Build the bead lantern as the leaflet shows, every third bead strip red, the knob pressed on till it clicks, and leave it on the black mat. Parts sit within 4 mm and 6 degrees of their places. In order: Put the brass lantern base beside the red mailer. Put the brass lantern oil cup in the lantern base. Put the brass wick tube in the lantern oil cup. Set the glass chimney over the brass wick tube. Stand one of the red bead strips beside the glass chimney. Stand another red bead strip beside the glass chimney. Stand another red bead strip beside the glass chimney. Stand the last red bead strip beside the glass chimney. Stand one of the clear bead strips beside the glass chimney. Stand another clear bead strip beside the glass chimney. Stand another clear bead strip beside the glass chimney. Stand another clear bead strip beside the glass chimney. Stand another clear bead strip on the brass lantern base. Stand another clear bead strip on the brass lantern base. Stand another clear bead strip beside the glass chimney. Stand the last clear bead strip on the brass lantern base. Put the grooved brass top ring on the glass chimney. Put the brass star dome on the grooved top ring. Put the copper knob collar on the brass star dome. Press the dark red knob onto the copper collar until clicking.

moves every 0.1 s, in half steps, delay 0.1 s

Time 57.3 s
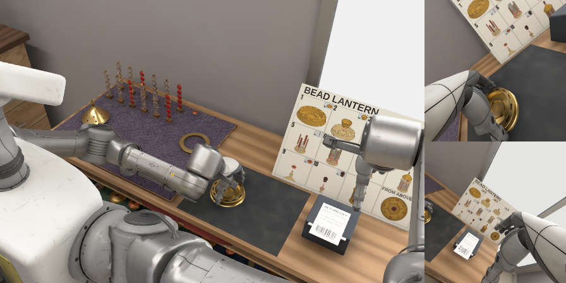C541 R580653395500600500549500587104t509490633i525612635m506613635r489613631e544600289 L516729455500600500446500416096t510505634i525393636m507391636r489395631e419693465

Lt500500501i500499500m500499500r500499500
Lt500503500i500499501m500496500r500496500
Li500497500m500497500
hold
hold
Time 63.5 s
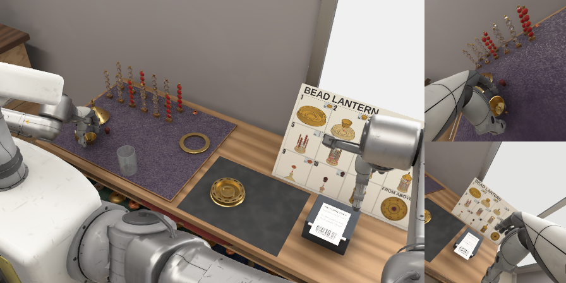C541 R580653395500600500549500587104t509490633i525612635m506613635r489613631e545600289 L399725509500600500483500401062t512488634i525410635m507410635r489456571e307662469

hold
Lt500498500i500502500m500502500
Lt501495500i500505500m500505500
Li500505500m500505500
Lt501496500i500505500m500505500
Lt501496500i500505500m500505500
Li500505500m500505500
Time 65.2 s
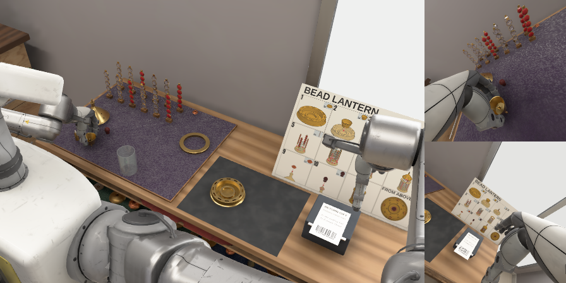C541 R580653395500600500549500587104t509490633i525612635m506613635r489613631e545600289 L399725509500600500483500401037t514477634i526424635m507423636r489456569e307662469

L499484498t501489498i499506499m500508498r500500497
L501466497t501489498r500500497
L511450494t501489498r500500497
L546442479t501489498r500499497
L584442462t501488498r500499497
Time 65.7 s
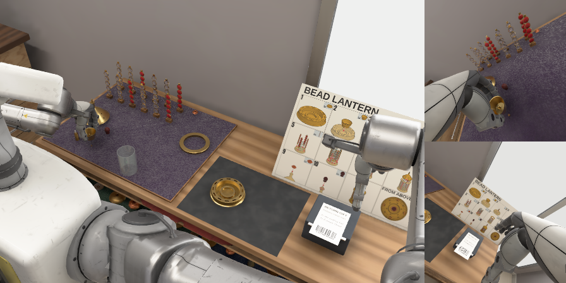C541 R580653395500600500549500587104t509490633i525612635m506613635r489613631e545600289 L401718508500600500483500401037t514477634i525425635m507424636r489456565e308659470

L608444450t501488498r500499497e606542566
L615444447t500488498r500499497e626538568
L615444445t500488498e639530564
L615446445t500488498r500499499e650518558
L618462442t500488498e652482557
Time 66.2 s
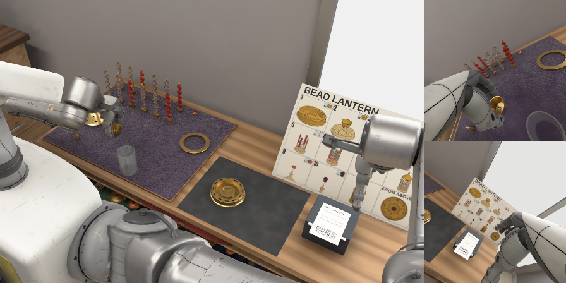C541 R580653395500600500549500587104t509490633i525612635m506613635r489613631e545600290 L429704496500600500483500401037t514477634i525425635m507424636r489454561e333667484

L620478444t500488498e652442553
L622498443t500488498e651422543
L620514444t500488498e648420527
L620524442t500488498e649420512
L618526444t500488498i500504499e652420494
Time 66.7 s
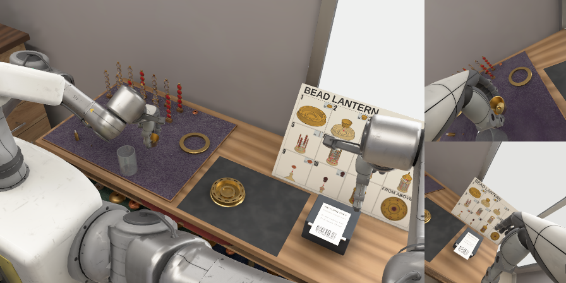C541 R580653395500600500549500587104t509490633i525612635m506613635r489613631e544600289 L460703481499600500483500401037t514477634i525425635m507424636r489454560e373655496

Re503504503 L617526445t500488498e645444480
L618526444t500488498e635482468
L618530442t500488498e627516456
L620526444t500488498
L618526444t500488498
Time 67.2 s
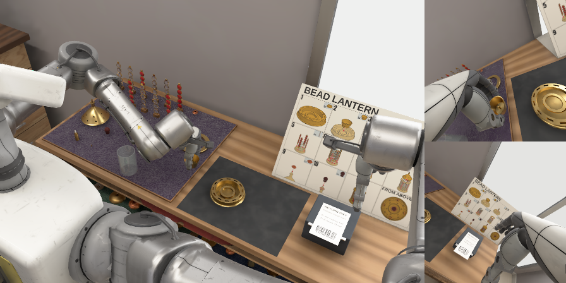C541 R580653395500600500549500587104t509490633i525612635m506613635r489613631e544601289 L491710467499600500483500401037t514477634i526425635m507424636r489454560e409645490

L613530446t500488498e603530435
L591530455t500488498e580524442
L565530468t500488498e555522455
L532528483t500488498
L512524492t500488498
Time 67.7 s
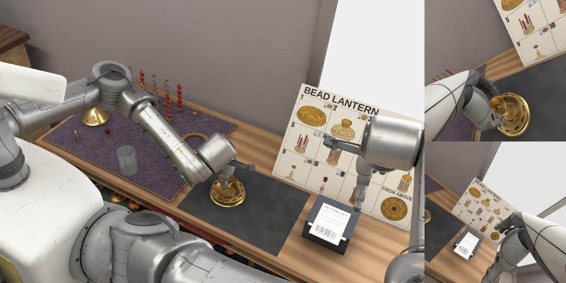C541 R580653394500600500549500587104t509490633i525612635m506613635r489613631e544600289 L514718456499600500483500401037t514477634i526425635m507424636r489454560e433651475

L500514500t500488498
L498504501t500488498
Lt500488498
Lt500488498
Lt500488498
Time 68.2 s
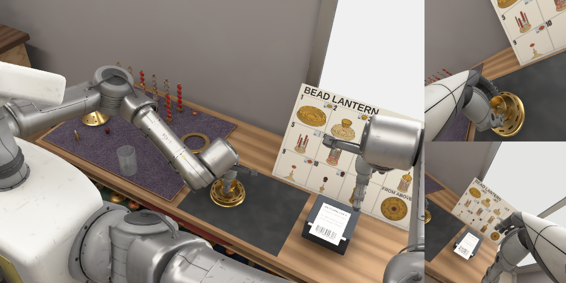C541 R580653395500600500549500587104t509490633i525612635m506613635r489613631e544600289 L515721456500600500483500401037t514477634i526425635m507424636r489454560e434653474

Lt500488498
Lt500488498
Lt500488498
L497500499t500488498
L496508501501500502500t500488498
L496518501499500504500t500488497
L496524501t500488497
L496524501t500488498
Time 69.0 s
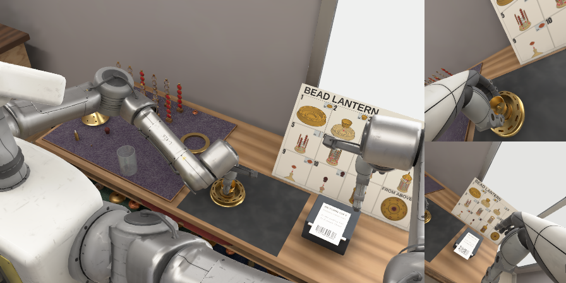C541 R580653395500600500549500587104t509490633i525612635m506613635r489613631e544600289 L515723456498600500483499401037t514477634i526425635m507424636r489454560e434654473

L496514501t500488498
L497504499t500488498
Lt500488498
Lt500488498
Lt500491499i499503500m500505499
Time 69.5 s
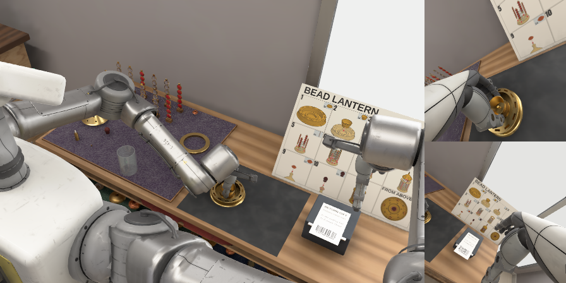C541 R580653395500600500549500587104t509490633i525612635m506613635r489613631e544600289 L515727456498600499483499401036t514477634i526425635m507424636r489454560e435657473

Lt500497500i500501500m500502500
Lt500501500i500499500m500499500
hold
Lt500501500i500499500m500499500
Li500499500m500499500
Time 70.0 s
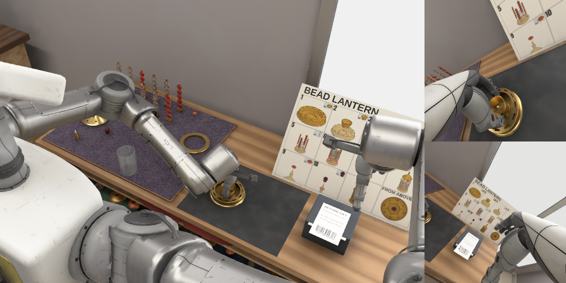C541 R580653395500600500549500587104t509490633i525612635m506613635r489613631e544600289 L515727456498600499483499401041t514479634i526423635m507422636r489454560e435657473

Lt500503500i500497500m500497500
Lt499504500i500494500m500493500r500501503
Lm500494500r500502506
Li500495500m500495500r500503507
Lt499504500i499495501m500495500r500502507
Lt499505500i499494501m500495500
Lm500494500r500500503
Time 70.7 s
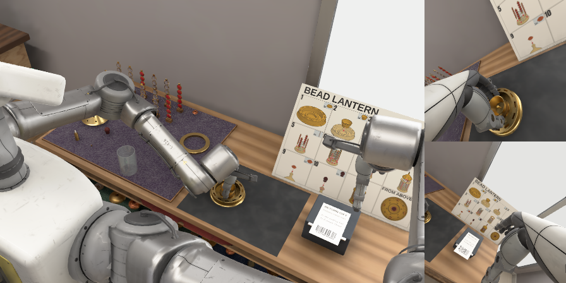C541 R580653394500600500549500587104t509490633i525612635m506613635r489613631e544600289 L515726456498600499483499401044t514480634i525420635m507419635r489457569e435657473

Lt499506500i500494500
L496496501t499507500i501493500m500494500
L496478501m500493501
L491458505t499507500i501493500
L458448518500502500500t500501500i500499500m500499500e469464533
L418450533502506499500t500497500e433462558
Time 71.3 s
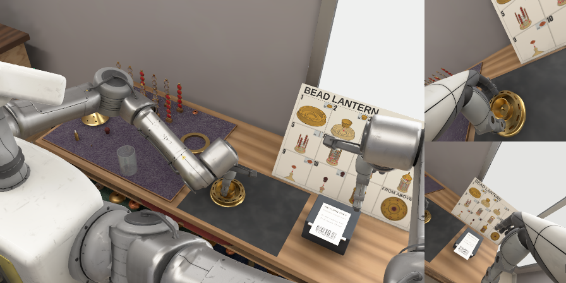C541 R580653395500600500549500587104t509490633i525612635m506613635r489613631e544600289 L514721457498600499483499401058t513486634i526412635m507412635r489457571e434655474

L390458544502508499500t501491500i500504500m500503500r500500499e405466569
L382464550502510499500t500497500i500502500r500500501e393474565
L378466551502510499500t500498500m500501500e385472559
L378468551503508501500t500495500i500504500m500503500r500500499e378466553
Re506506504 L378468551501508502500t500501500i500501500m500501500r500499500e371466543
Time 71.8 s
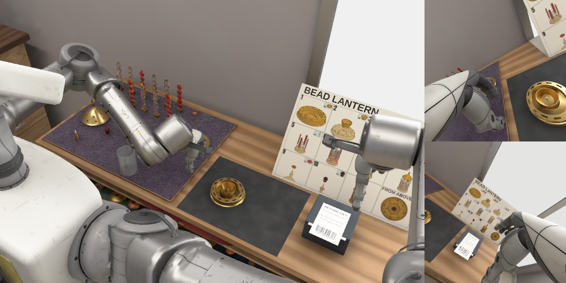C541 R580653395500600500549500587104t509490633i525612635m506613635r489613631e544600289 L486711469500600502475502403050t513481634i526415635m507415635r489457572e410646490

L380468550501510502500m500501500e366464534
Re506496504 L378468551502510499500i500499500r500500501e356464524
L373472550502508499500e348468512
L376472551502508499500e344466499
L381484548501508502500
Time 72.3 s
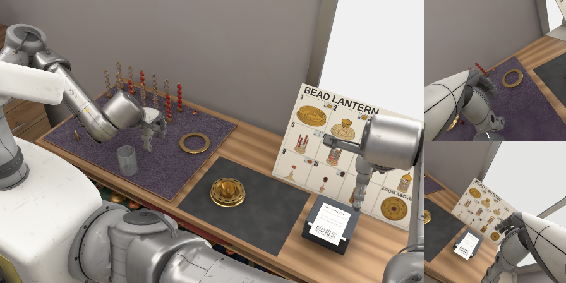C541 R580653395500600500549500587104t509490633i525612635m506613635r489613631e544600289 L456703482501600504468504405050t513482634i526416635m507416635r489456572e374637497

L414490534501506502500
L451498518500504500500
L474500511
L478504509500502500500e476488491
L481504506502504499500e504418492
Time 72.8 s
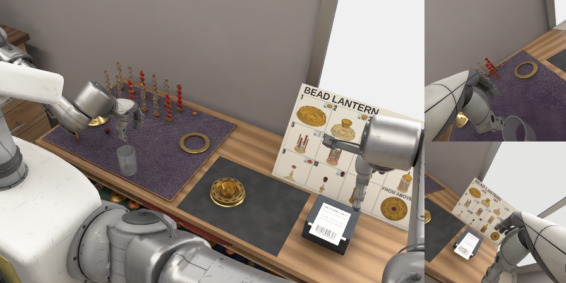C541 R580653395500600500549500587104t509490633i525612635m506613635r489613631e545600289 L440702489501600504463504407050t513482634i526416635m507416635r489457572e349634494

L475500508e525358486
L468494513500500500500e518364479
L466498511e504416480
L470500510498500501500e495454485
L463502514500502500500e474476485
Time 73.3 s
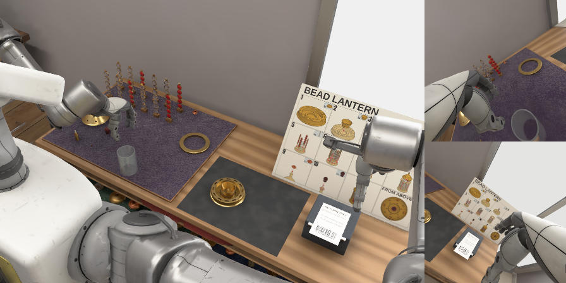C541 R580653394500600500549500587104t509490633i525612635m506613635r489613631e545601289 L434703491501600505462505408050t513482634i526416635m507416635r489457572e350610491

L432512529502506499500e414514476
L398522542502508499500e364544458
L378526551501508497500
L373528550501508497500e357536425
L377528549501510497500e378524418
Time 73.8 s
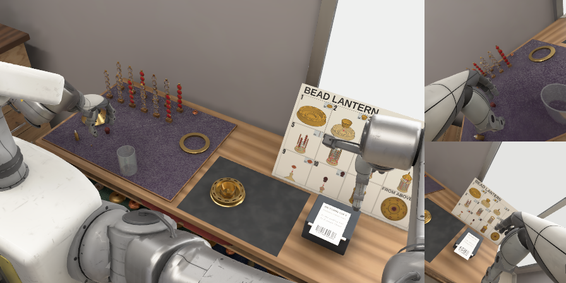C541 R579653395500600500549500587104t509490633i525612635m506613635r489613631e544600289 L412707501503600506457506410050t513482634i526416635m507416635r489457572e326613482

L387526548504508499500
L408520539504506499500
L431514527502504499500
L455508517499504498500
L472504511
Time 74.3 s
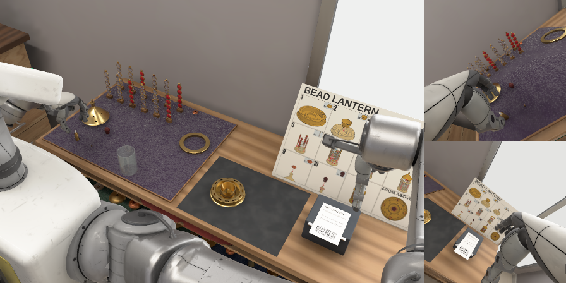C541 R580653395500600500549500587104t509490633i525612635m506613635r489613631e545600289 L389713511504600507451508413050t513482634i526416635m507416635r489457572e304616464

L487502504
hold
hold
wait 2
L499506498t500498500i500502500m500502500
L502514499t501495500i500505500m500505500
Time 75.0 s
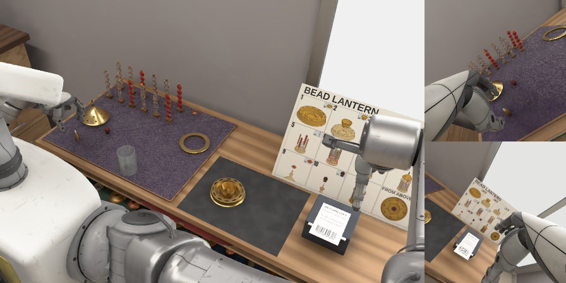C541 R580653395500600500549500587104t509490633i525612635m506613635r489613631e545600289 L386713512504600507451508413050t513482634i526416635m507416635r489457572e302616462

L502520499t501492500i500509500m500508500
L502520499t502490500i500510500m500510500
L501518497t500499500i500501500m500501500
L499518498t500495499i500502499m500502499r500500498
L499518498t500501500i500503500m500502500r501500500
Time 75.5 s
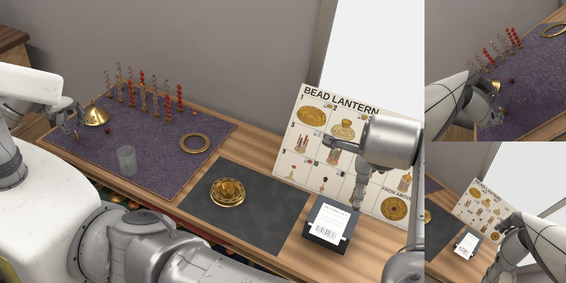C541 R580653395500600500549500587104t509490633i525612635m506613635r489613631e545600289 L387718512504600507451508413033t515474634i526425635m507424635r489457571e304618465

L500518500t500498500m500504500r500500501
L499520498t500498501m500504501r500500501
L497518499
L497512499t500499500i500501500m500501500
Lt500494499i500504500m500503499r500500498
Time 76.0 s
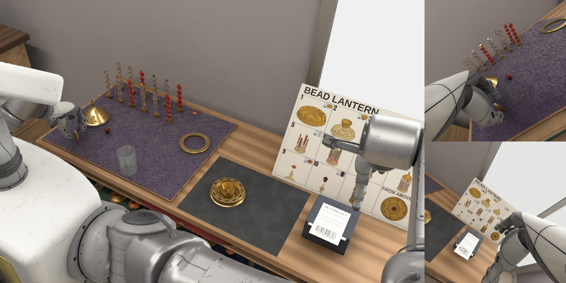C541 R580653395500600500549500587104t509490633i525612635m506613635r489613631e545600289 L387723512504600507451508413025t515471634i526429635m507429636r489457572e305621467

Lt500499500i500501500m500500499r500500499
Li500499500m500499500r500500501
Lt500501501i500502500m500501501r500500501
L499498498t501497500i500505500m500504501
Lt501495500m500505500
Lt501494500i500505500m500506500
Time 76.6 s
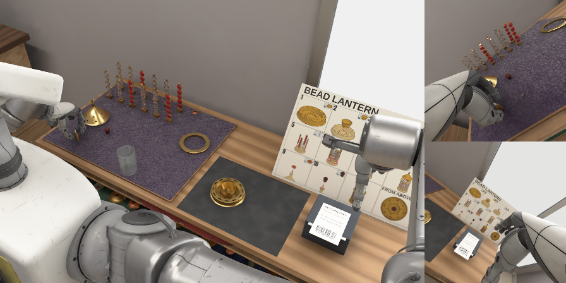C541 R580653395500600500549500587104t509490633i525612635m506613635r489613631e545600289 L387724512504600507451508413020t515468634i526433636m507431636r489457571e305621467

Li500505500m500506500
Lt501496500i500505500m500505500
Lt501495500i500506500m500506500
Li500506500m500506500
Lt500498499i500501499m500501499
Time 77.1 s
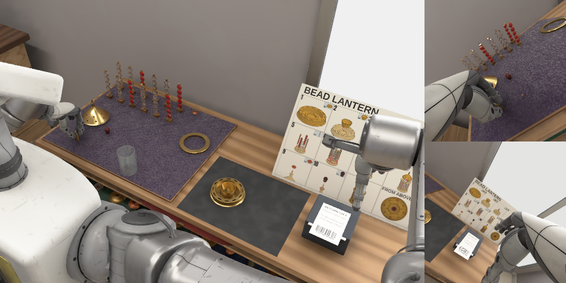C541 R580653395500600500549500587104t509490633i525612635m506613635r489613631e545600289 L387724512504600507451508413006t517462635i526440636m507439636r489457571e305621467

Lt500494497i499502498m500502497r500500499
Lt501489496i499503498m500504497r500500497
Lt501489496i499504498m500505497r500500497
L499496498t500494498i499503499m500504498r500500497
L499488498t500494498r500500497
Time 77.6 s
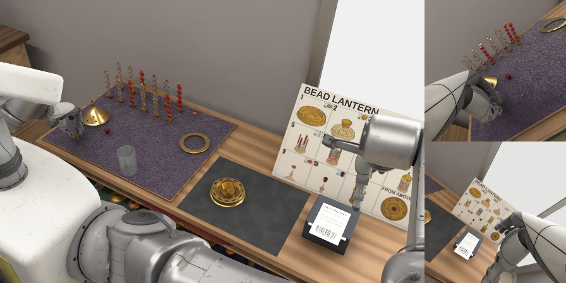C541 R580653395500600500549500587104t509490633i525612635m506613635r489613631e545600289 L387724512504600507451508413003t517460634i526442635m507440635r489456569e305621467

L499474498t500494498r500500497
L507458496t500494498r500500497
L522448489
L559450474t500494498r500499497
L596460458
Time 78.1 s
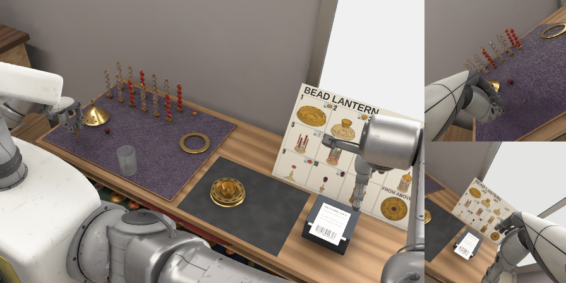C541 R579653395500600500549500587104t509490633i525612635m506613635r489613631e545600289 L389716511505600507451508413003t517460634i526442635m507440635r489456565e304618465

L619466446t500493498r500499498
L623468445t500492498m499505498r500499498
L621468445t500491498i499504499e612502577
L620468443t500490497r500499499e627492574
L622468443t500491497i499505498r500499499e644482566
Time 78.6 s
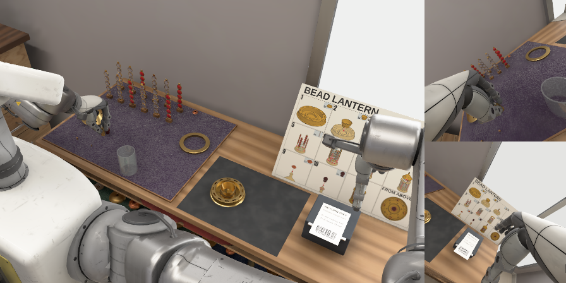C541 R580653395500600500549500587104t509490633i525612635m506613635r489613631e545601290 L417707499504600507451508413003t517460634i526442635m506440635r489455561e323619481

L622472443t500491497m500506497e651480556
L623476445t500491497e657482543
L623482445t500491497e659490530
L622486443t500491497e659494517
L622488443t500491497e655498504
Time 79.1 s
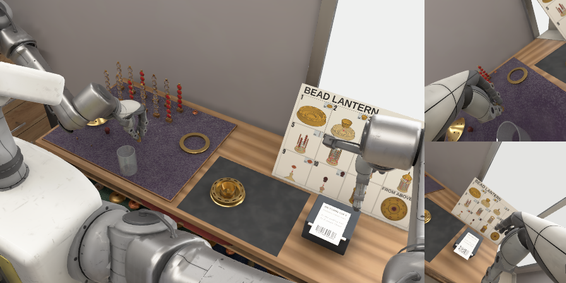C541 R580653395500600500549500587104t509490633i525612635m506613635r489613631e545600289 L449701485504600507451508413002t517459634i526443635m506440635r489454560e361615494

L622488443t500491497e651498490
L623490445t500491497e643498480
L623490445t500491497i499504499e637500470
L621488445t499491497e629504462
L620488444t499491497e625506452
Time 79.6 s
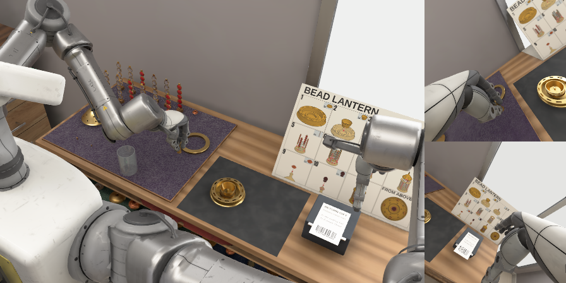C541 R580653395500600500549500587104t509490633i525612635m506613635r489613631e544600289 L481699471504600507451508413002t517459634i526442635m506440635r489454560e399614491

L615490447t499491497e615508447
L597490455t499491497e590508454
L575492465t499491497e569510460
L549492477t499491497
L534494487t499491497
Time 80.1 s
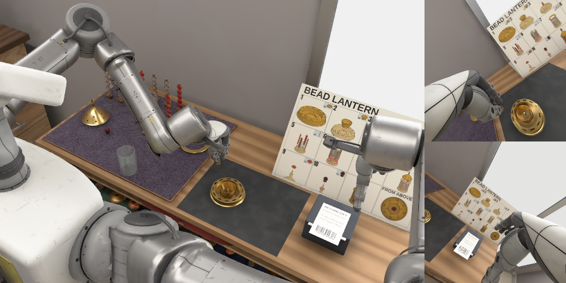C541 R580653394500600500549500587104t509490633i525612635m506613635r489613631e544600289 L509697458503600507451508413002t517459634i526443635m506440635r489454560e425615480

L522496491t499491497
L516496491t499491497m500506498
L507496496t499491497
Lt499491497
Lt499491497
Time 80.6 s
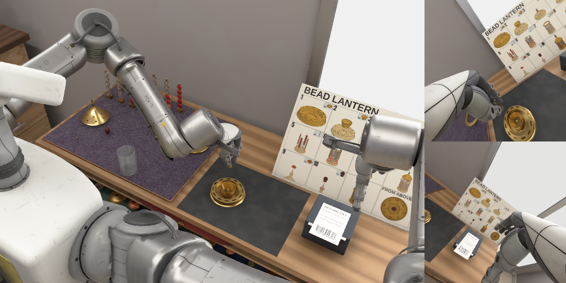C541 R580653395500600500549500587104t509490633i525612635m506613635r489613631e545600289 L515697455504600507451508413002t517459634i526443635m507440635r489454560e430616476

Lt499491497
Lt499491497
Lt499491497
Lt499491497
Lt498491497
Lt498491497
Lt498491497
L497502499t498491497
L497516499t498491497
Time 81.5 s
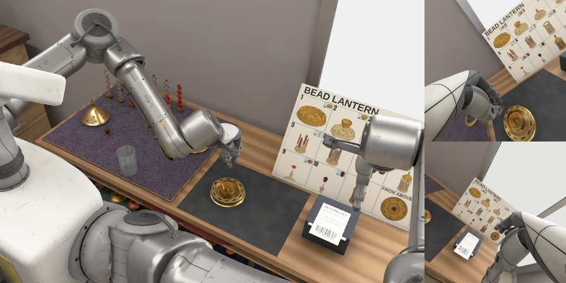C541 R580653395500600500549500587104t509490633i525612635m506613635r489613631e544600289 L515697456504600507451508413002t517459634i526443635m507440635r489454560e430616476

L497536499503500501500t498491497
L497556497t498491497e517536494
L497568497502500499500t498491497e519546494
L497570497502500499500t498491497e517550494
L494564496502500499500t498491497m500507497e513546496
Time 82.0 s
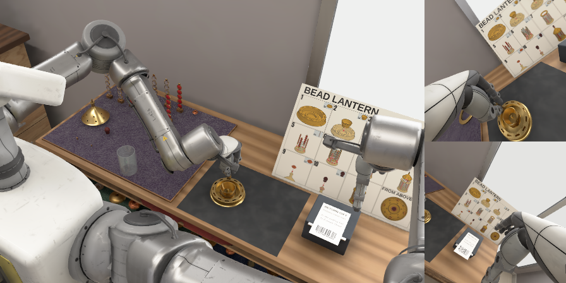C541 R580653395500600500549500587104t509490633i525612635m506613635r489613631e545600289 L515709455503600508451509414002t517459634i526443635m507440635r489454560e433623476

L495550497502500499500t498491497
L497534497t498491497
L497524499t498491497
L497522499t498491497
L498522501t498491497
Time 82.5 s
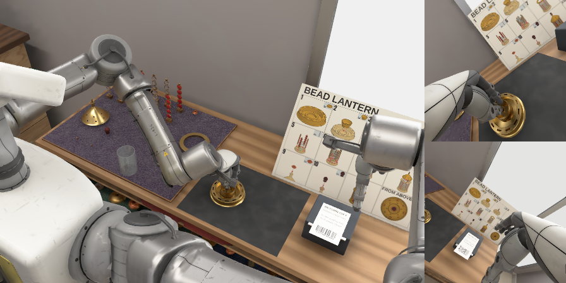C541 R580653395500600500549500587104t509490633i525612635m506613635r489613631e544601289 L515720455503599509451510414002t517459634i526443635m507440635r489454560e435632475

L497520499t498491497
L496512499t498491497
Lt498491497m499506497
Lt498491497
Lt498491497
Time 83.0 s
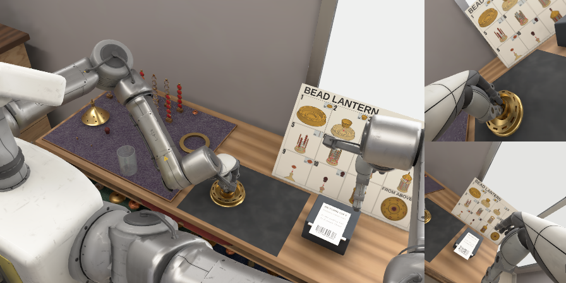C541 R580653395500600500549500587104t509490633i525612635m506613635r489613631e544601289 L515724455504599509451510414002t517459634i526443635m507440635r489454560e435635475

Lt498494498i499503499m500505498
Lt499498499i500501499m500502499
Lt500501500i500499500m500499500
hold
Lt500501500i500499500m500499500
